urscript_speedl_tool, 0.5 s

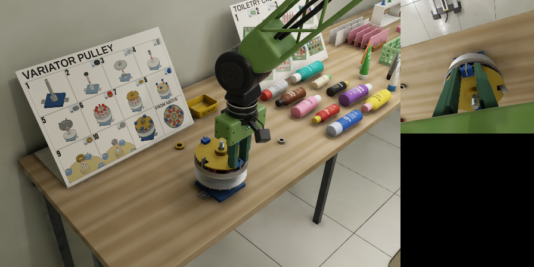R 86 592 720, 0 100 0, -74 0 -67, 25. Base. Camera 1495, 0 58 82, 100 0 0

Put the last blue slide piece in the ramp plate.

speedl(in_tool([-0.056, -0.067, -0.061, 0.01, 0.26, -0.23]), a=5)
rq_move(193)
set_base([0.000, 0.000, 0.000])
